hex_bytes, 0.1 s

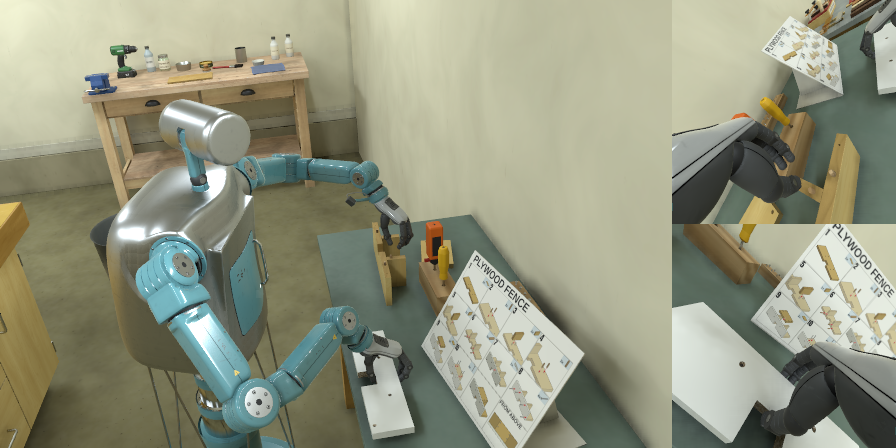R 44 1016 1093, 0 100 0, 99 0 14, 47, tips 15 15 124, 20 77 125, 4 77 125. L 106 897 1523, -1 100 -3, -85 1 53, 19, tips 15 -30 124, 24 -63 125, 6 -63 125. Base. Camera 1055, -4 47 88, 100 8 0

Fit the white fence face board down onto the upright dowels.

8018017F1800800800A8D800800800800800800800800800800800800800800800CE0800800800800800800800800800800800800
